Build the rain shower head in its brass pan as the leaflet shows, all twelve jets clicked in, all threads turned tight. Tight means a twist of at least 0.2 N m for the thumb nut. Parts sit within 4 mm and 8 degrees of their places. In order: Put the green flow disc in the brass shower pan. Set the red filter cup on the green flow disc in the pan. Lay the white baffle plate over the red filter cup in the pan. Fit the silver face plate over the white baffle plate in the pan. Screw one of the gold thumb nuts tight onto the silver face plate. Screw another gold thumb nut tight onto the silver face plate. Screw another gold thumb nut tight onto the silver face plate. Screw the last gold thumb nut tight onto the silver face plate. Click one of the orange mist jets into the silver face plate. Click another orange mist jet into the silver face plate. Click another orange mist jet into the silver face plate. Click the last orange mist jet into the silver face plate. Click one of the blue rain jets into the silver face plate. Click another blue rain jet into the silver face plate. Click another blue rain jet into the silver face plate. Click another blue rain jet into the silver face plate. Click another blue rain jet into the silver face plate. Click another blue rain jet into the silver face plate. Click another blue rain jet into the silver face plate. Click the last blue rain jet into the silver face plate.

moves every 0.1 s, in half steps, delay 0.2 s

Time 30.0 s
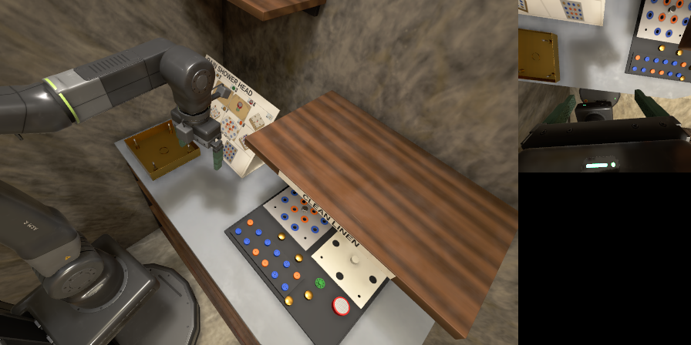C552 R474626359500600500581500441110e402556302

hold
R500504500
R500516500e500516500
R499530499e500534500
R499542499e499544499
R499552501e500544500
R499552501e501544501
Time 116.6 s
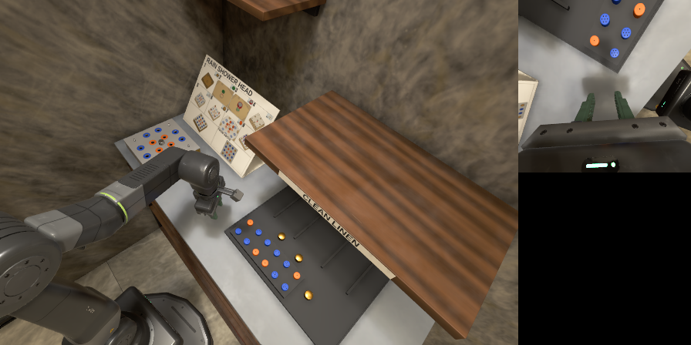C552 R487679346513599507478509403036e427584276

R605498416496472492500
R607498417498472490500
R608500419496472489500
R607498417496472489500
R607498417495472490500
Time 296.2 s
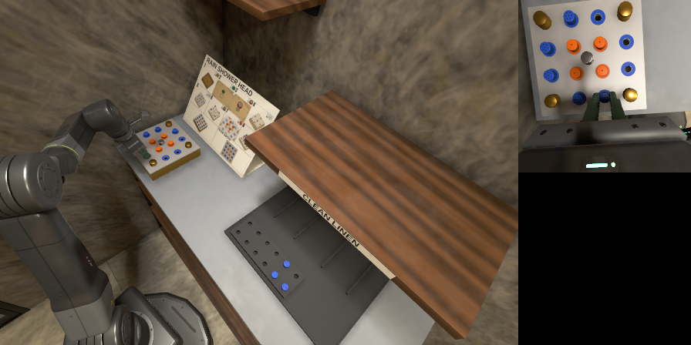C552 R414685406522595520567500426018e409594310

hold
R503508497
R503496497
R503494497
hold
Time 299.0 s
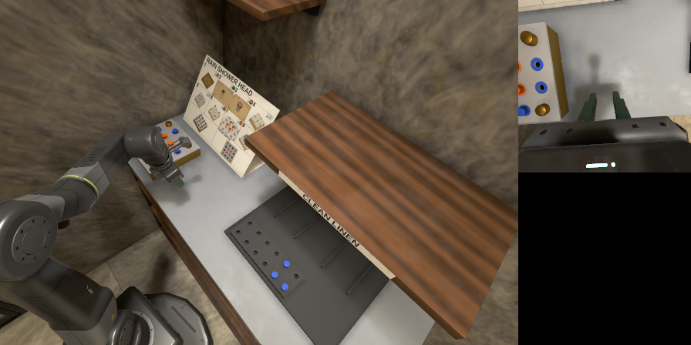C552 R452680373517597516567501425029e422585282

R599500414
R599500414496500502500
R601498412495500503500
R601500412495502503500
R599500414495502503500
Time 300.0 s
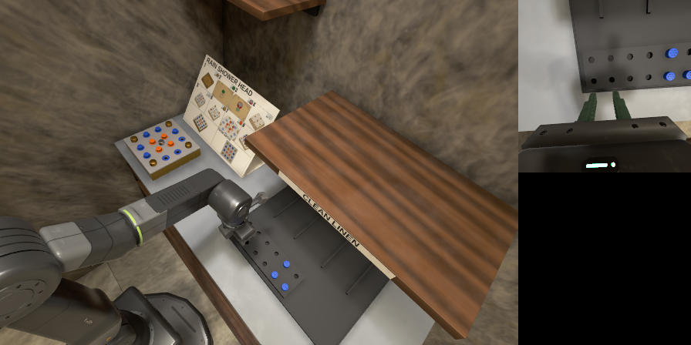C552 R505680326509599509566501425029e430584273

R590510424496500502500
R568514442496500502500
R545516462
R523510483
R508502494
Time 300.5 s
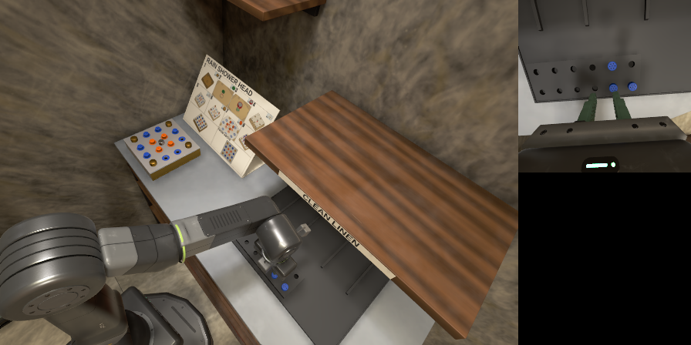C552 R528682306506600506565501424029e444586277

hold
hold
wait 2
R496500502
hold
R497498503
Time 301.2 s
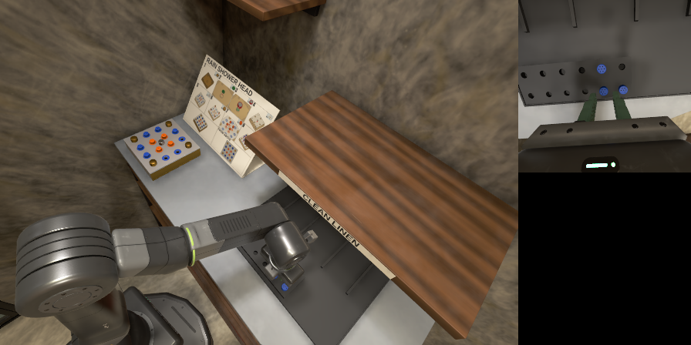C552 R531684303506600506565500424029e447587277

R499498502
hold
hold
R497518497
R497534497
R498538499
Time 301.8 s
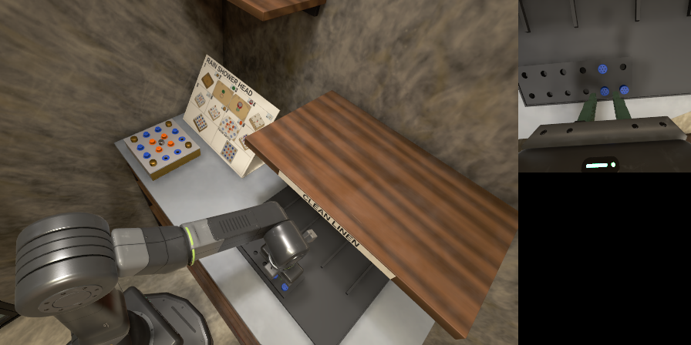C552 R531684304506600506565500424029e447587277

R497532500
R497524500
R498514499
R498506499
hold
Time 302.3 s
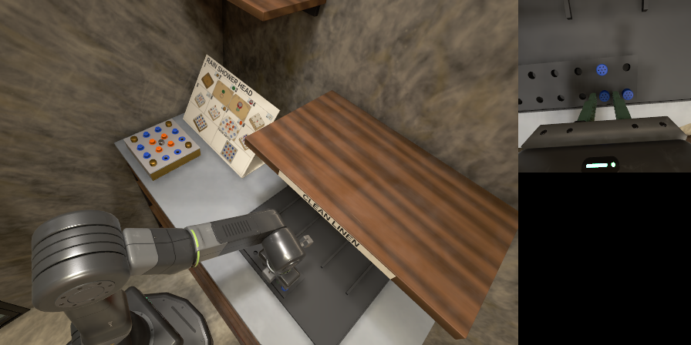C552 R531692304506600506565500424029e450588279

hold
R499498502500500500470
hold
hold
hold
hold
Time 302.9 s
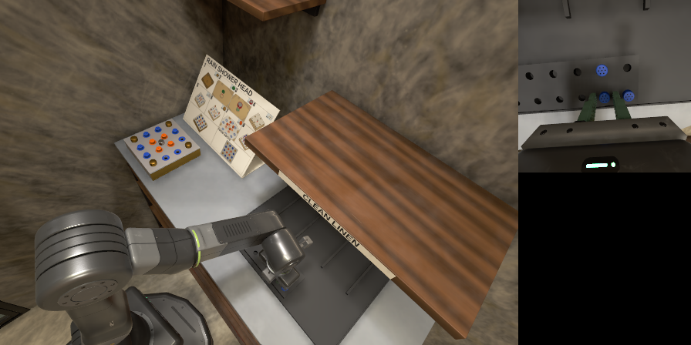C552 R531693304506600506565500424022e450588279

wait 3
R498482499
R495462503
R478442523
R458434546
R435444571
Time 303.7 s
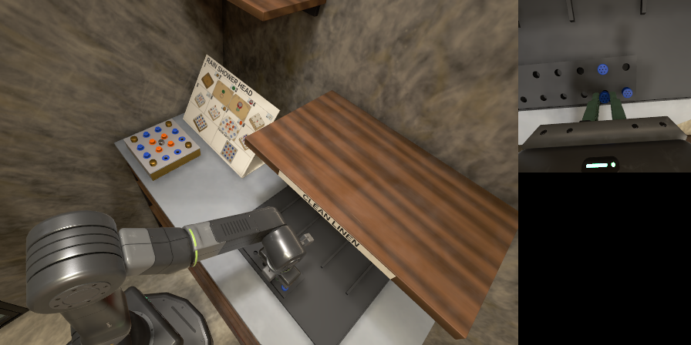C552 R530688304506600506565500424019e448587278

R421466587
R413484597
R410494600
R410500600502498501500
R410502600
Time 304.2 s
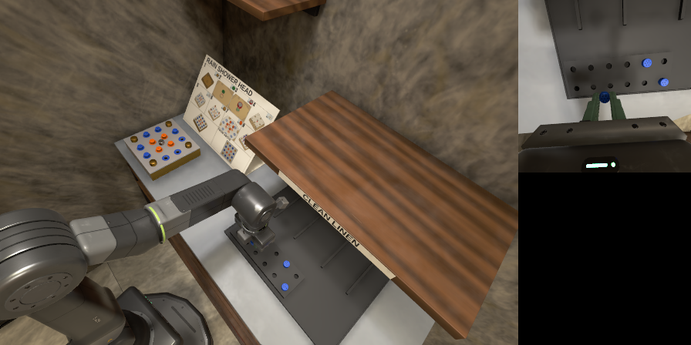C552 R511678326507600505565499424018e436585277

R412500601
R413500602
R415500604
R419502607
R423502610
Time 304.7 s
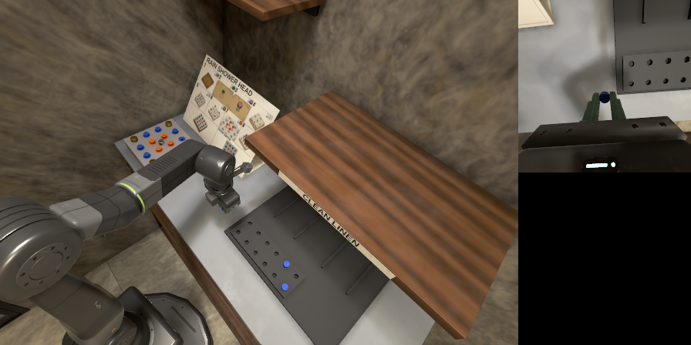C552 R488678353507600505566499425018e431585281

R426502613
R430500614502498501500
R433500616
R436500616
R436500616
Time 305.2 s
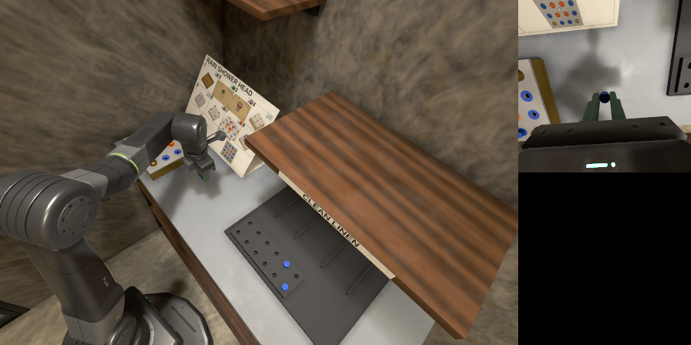C552 R468678382506600505566500425018e430588297

R434500615
R434500615
R436500613
R439502606
R450506584
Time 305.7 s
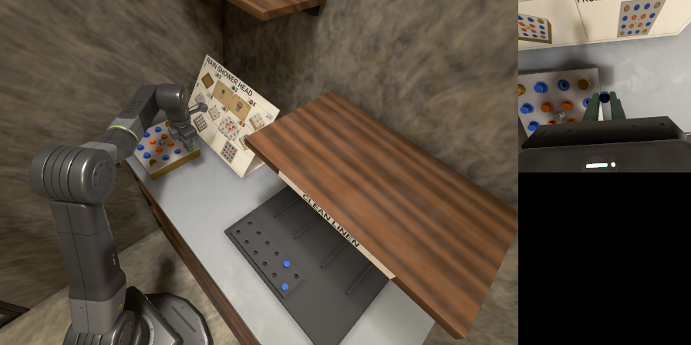C552 R451678414506600505566500425018e426599320

R465512560
R483516530
R495520509
R500512497
R500504497500498500500
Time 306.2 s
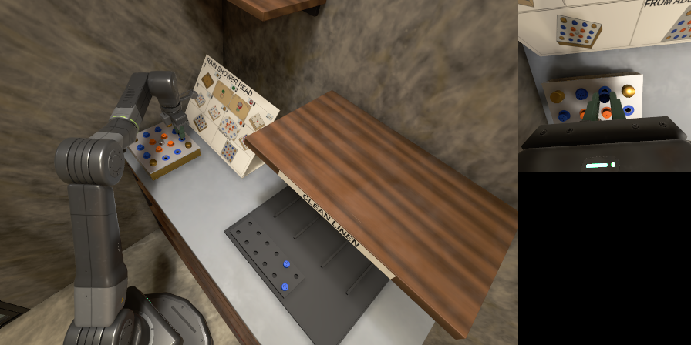C552 R441681431506600505566500425018e421611337

hold
hold
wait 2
R502498494
hold
hold
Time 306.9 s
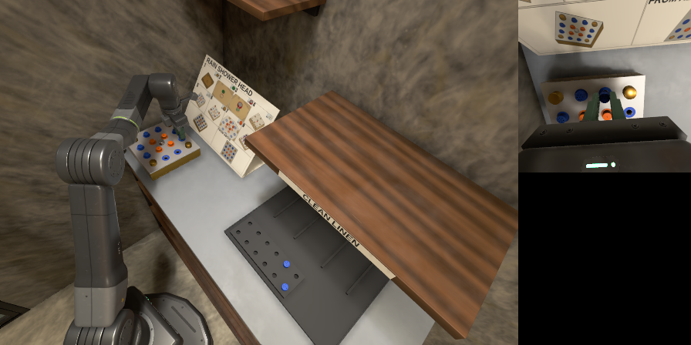C552 R441683431506600505567500426018e421611337

hold
R501496498
R503496500
R501498498
R501502498
R500506497
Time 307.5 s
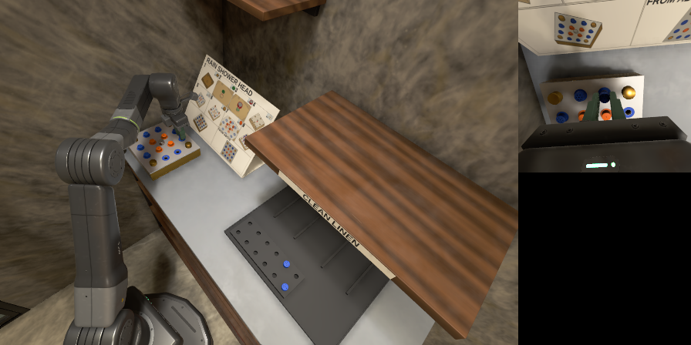C552 R441682431506600505567500426018e422611337

R500510497
R500512497
R501510498
hold
hold
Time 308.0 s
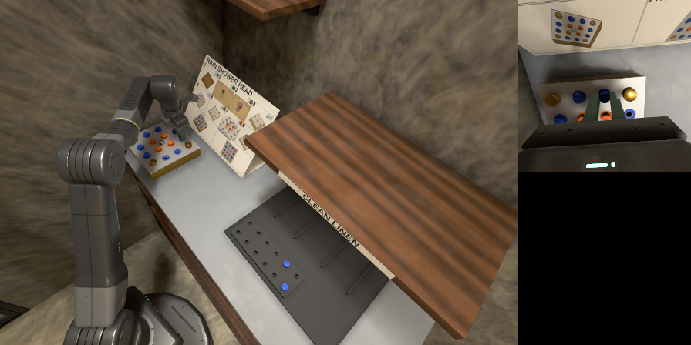C552 R441685431506600505567500426018e422612338

hold
R500506497
R500514497
R500518497
R500522497
R503522497
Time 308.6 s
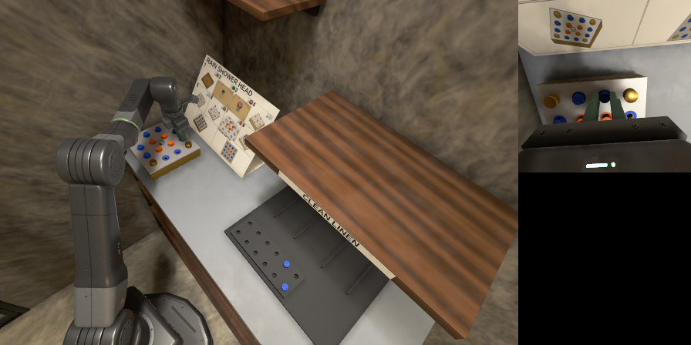C552 R441686431506600506567501426018e422612338

R503520497
R503506497
R503494497
R501492496
hold
hold
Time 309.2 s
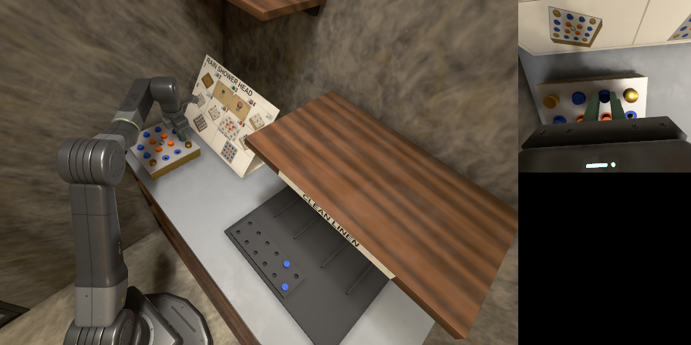C552 R441686431506600505567500426018e422612338

R503492497500500500511
hold
hold
hold
hold
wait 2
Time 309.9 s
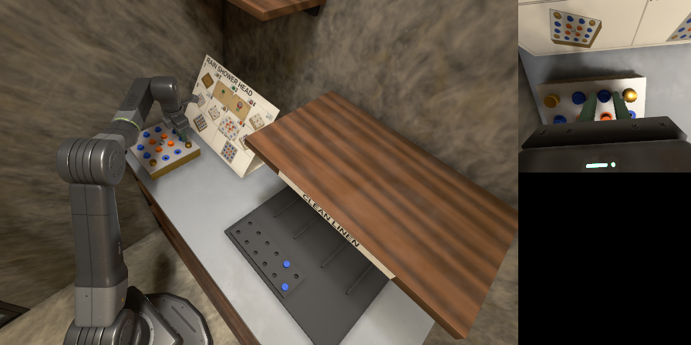C552 R442685431506600506567500426029e422611337

hold
R500480497
R502466491
R524470463501500498500
R547484429503502497500
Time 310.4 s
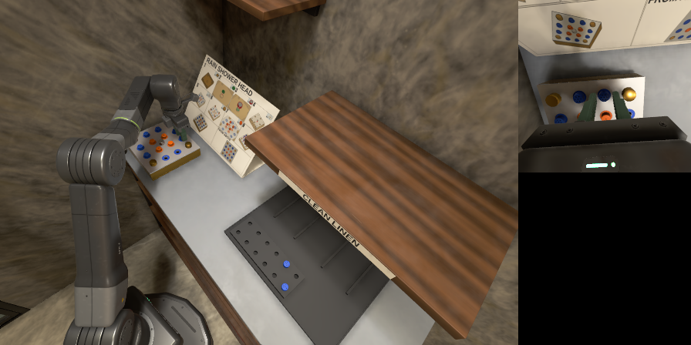C552 R441683431506600505567500426029e422611337

R564490402504502495500
R571494392504500495500
R573498389503500497500
R573498389503500497500
R573498389504500495500
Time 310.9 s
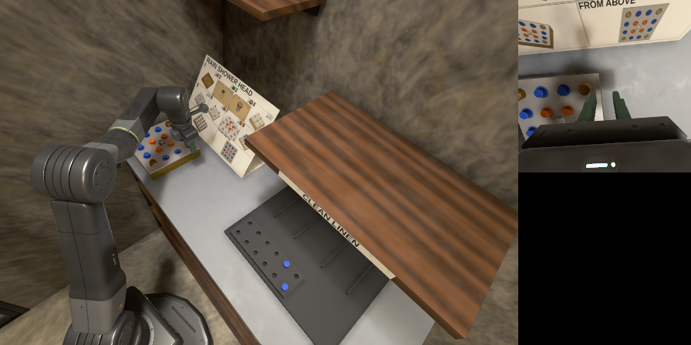C552 R456680409509599508567500426029e426599321

R573498389502502494500
R573498389502502494500
R575498390
R578498393503500497500
R581498395504500495500
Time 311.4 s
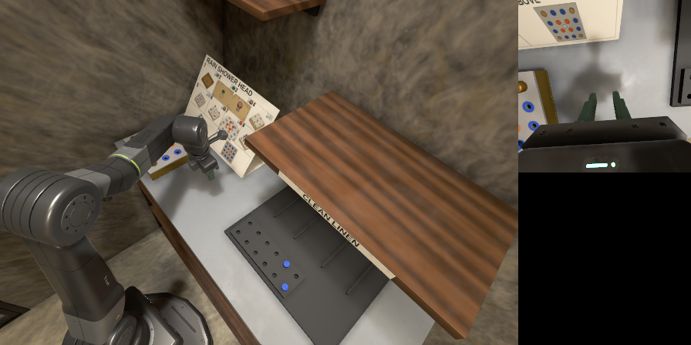C552 R476680380512599511566500425029e430589298

R584498398502500494500
R587498401502502494500
R591498404
R595498407502500494500
R595500410502500494500
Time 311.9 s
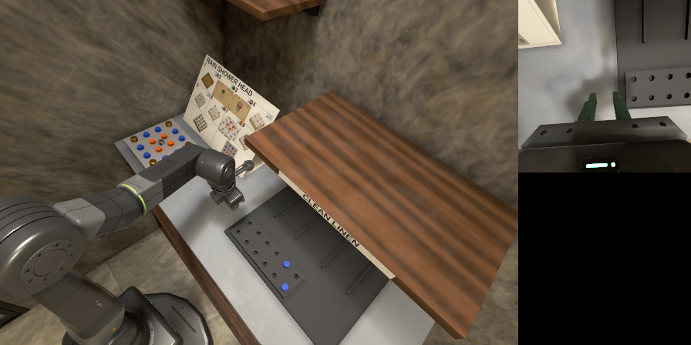C552 R495680355515598514566501425029e432585282

R595498410504502495500
R598498410503502497500
R598500410501500496500
R591508414502500494500
R583512421
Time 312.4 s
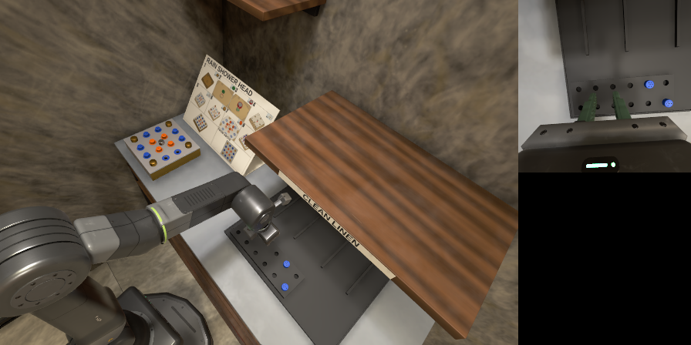C552 R523679328519597518566501424029e437585278

R565514439501502496500
R544514461
R521508481
hold
hold
